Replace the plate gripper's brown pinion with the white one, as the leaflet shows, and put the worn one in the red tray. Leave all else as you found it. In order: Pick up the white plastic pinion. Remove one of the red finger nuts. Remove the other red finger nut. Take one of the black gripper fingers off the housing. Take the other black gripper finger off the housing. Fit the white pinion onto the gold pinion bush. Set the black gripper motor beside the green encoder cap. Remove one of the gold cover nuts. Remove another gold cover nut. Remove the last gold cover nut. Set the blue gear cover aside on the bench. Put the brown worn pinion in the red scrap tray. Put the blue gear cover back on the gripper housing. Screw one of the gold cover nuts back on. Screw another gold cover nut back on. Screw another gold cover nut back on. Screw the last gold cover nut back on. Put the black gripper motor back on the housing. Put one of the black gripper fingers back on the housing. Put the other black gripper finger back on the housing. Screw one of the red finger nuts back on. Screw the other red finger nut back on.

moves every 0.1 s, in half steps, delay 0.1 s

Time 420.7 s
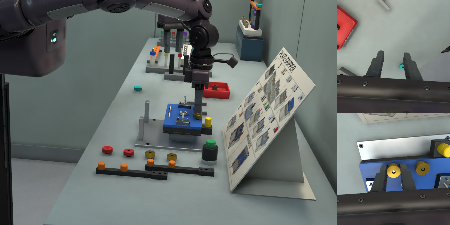C518 R528611599500600500494500400024e469524555 L509586683500600500417500444036e452510730

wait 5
R496498498500500500515
R496498498500500500509
hold
hold
hold
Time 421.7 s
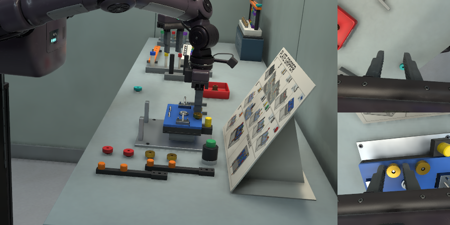C518 R528611599500600500493500400033e469524555 L509586683500600500417500444036e452510730

hold
R498498498500476500500
R498498498502430500500e497484514
R496498498502400500500
R496498498500392500500
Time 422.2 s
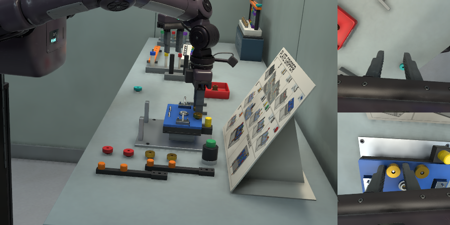C518 R528611599500600500518500402033e469522556 L509586683500600500417500444036e452510730

R496500498500392500500
R496500500500392500500e493478519
R498498498500392498500
R498496498500392498500e499496508
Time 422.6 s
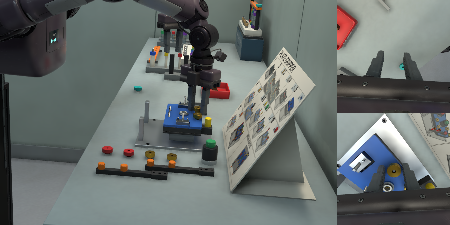C518 R528611599499600500585501447033e467517559 L509586683500600500417500444036e452510730

R496498498500392500500e504506504
R496500498500392500500e504506504
R498498498500390500500e502504506
R498500498500390500500e502504506
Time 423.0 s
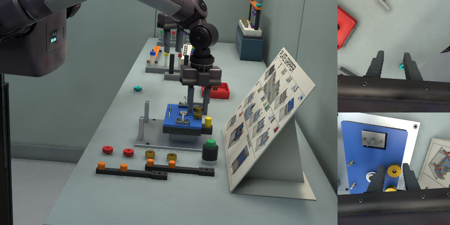C518 R528611599500600500596500527033e467516559 L509586682500600500417500444036e452510730

R498498500500392500500e504506506
R496498500500392500500e504506504
R496500498502390500500e502502506
R496500498502392500500e502504504
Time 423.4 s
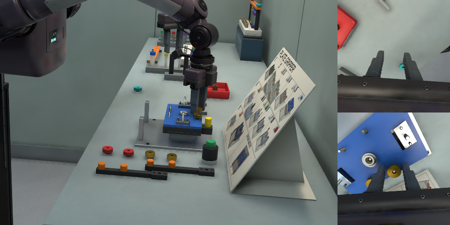C518 R528611599500600500545500590033e467516559 L509586683500600500417500444036e452510730

R498498498500392500500e502504506
R498498498500390500500e502502506
R496498500500390500500e502502506
R496498498500392500500e502506502
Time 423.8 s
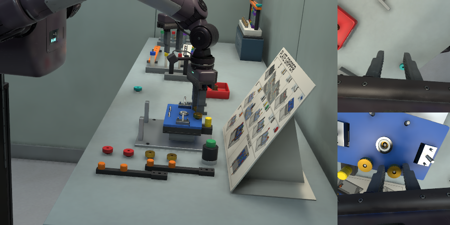C518 R528611599499600500463500593033e467515559 L509586683500600500417500444036e452510730

R498498498502392500500e502506504
R498500498502392500500e502506504
R498498498500392498500e504504506
R496498498500392500500e502502506
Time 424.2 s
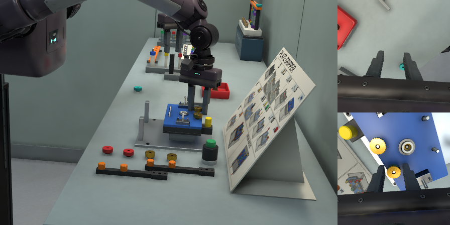C518 R528611599499600500406499535033e466515559 L509586683500600500417500444036e452510730

R496498500500390500500e501502508
R498500500500390500500
R498500498500416500500
R496498498500462500500
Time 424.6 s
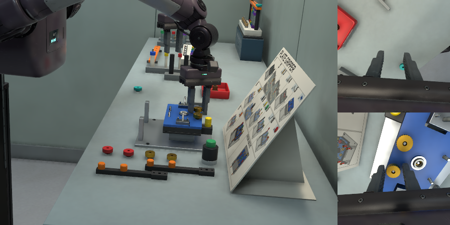C518 R528611599500600500411500454033e466514560 L509586683500600500417500444036e452510730

hold
hold
R498498498502500500500
hold
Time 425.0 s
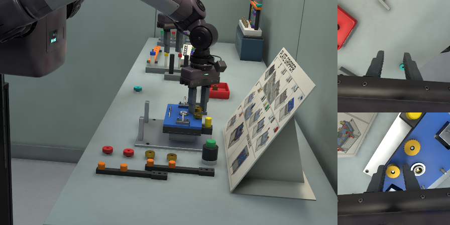C518 R528611599500600500420500440033e465513561 L509586683500600500417500444036e452510730

hold
R496498500500500500467
hold
hold
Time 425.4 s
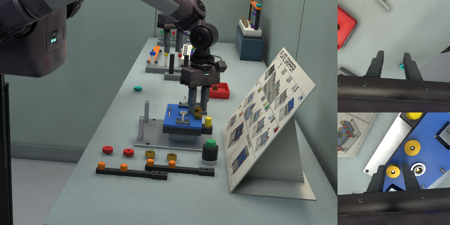C518 R528611599499600500420500439033e465513561 L509586683500600500417500444036e452510730

hold
hold
hold
R496500496500526500500
R496498496500570500500
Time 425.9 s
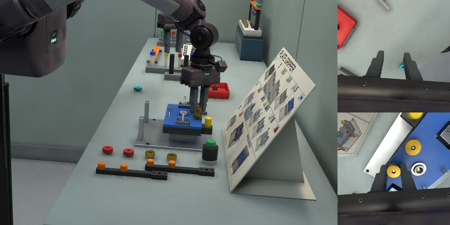C518 R528611599500600500420500439024e465513561 L509586683500600500417500444036e452510730

R496498496498600500500
R496498496500608500500
R496498496500610500500
R496498496500608500500
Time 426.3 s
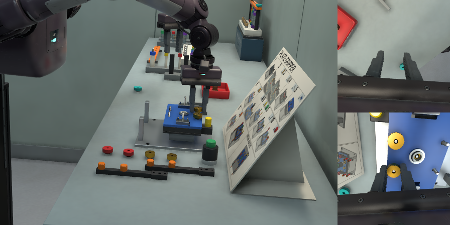C518 R528611599500600500400500501024e467517558 L509586683500600500417500444036e452510730

R496498496500608500500
R494500496500610500500e508520501
R494500496500610500500e504508504
R494500496500610500500e504508504
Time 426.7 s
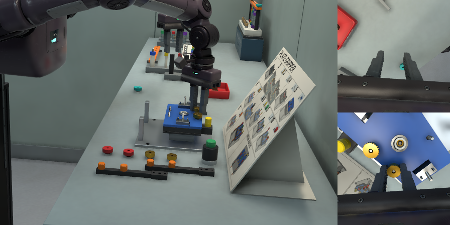C518 R528611599500600500434500575024e469522555 L509586683500600500417500444036e452510730

R494500496500610500500e504508504
R494500498500608500500e503502510
R494500498500608500500e503502510
R494500498500608500500e503506508
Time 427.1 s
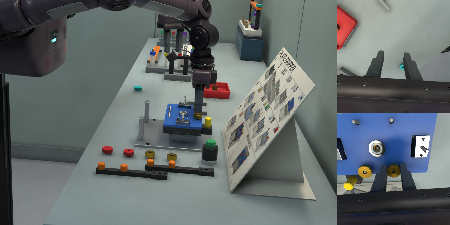C518 R528611599500600500511500599024e469523555 L509586683500600500417500444036e452510730

R494500498500608500500e503506508
R494500498500610500500e503504508
R494500498500610500500e503504508
R494500498500608500500e501502508
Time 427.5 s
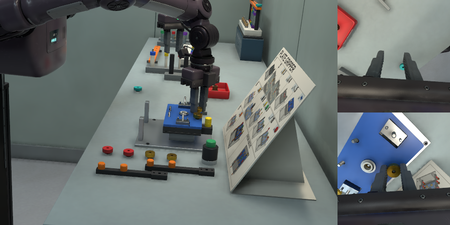C518 R528611599500600500581500558024e469523555 L509586683500600500417500444036e452510730

R494500498500608500500e501502510
R496500498500608500500e502506506
R496500498500608500500e504506506
R496500498500610500500e502502506
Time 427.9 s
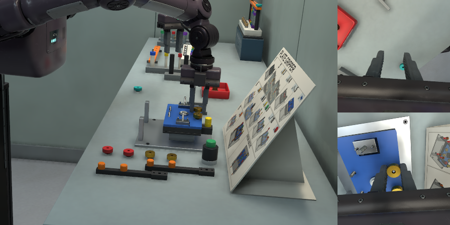C518 R528611599500600500598500479024e469523555 L509586683500600500417500444036e452510730

R496500498500610500500e501502508
R496500498500608500500e502504506
R496500498500608500500e502504506
R496500498500608500500
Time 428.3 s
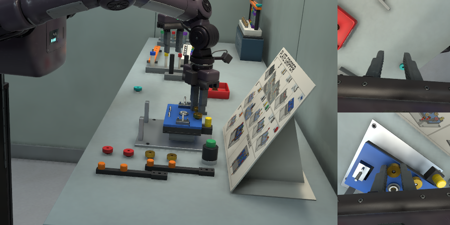C518 R528611599500600500550500413024e469523556 L509586683500600500417500444036e452510730

R496500498500584500500
R496500498500540500500
hold
hold
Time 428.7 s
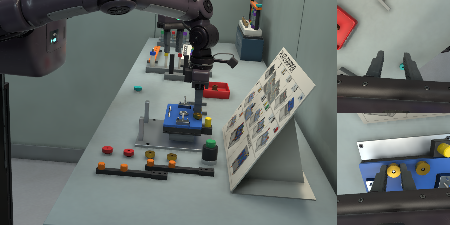C518 R528611599500600500493500400024e470525555 L509586683500600500417500444036e452510730

R496500496500498500515
R496500496500498500509e499496508
hold
hold
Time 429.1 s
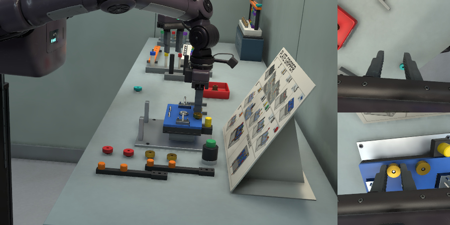C518 R528611599500600500494500400026e470525555 L509586683500600500417500444036e452510730

hold
hold
R498498502500492500500
R496498500500454500500
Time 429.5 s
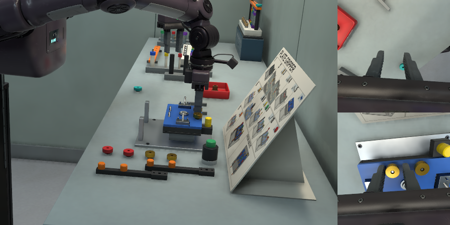C518 R528612598500600500494500400033e469525555 L509586682500600500417500444036e452510730

R496498498500414498500
R498498498500396498500e495478514
R498498498500392500500
R496498500500390500500
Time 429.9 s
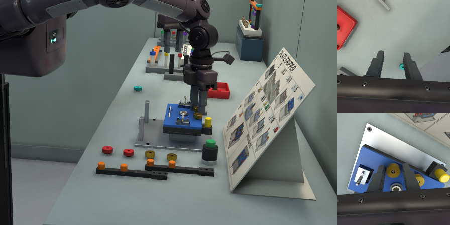C518 R528611598500600500556500417033e468521556 L509586682500600500417500444036e452510730

R496498500500390500500e492476521
R498498498500392500500e495484518
R496498498500392500500e501500508
R496498498500392500500e504506504
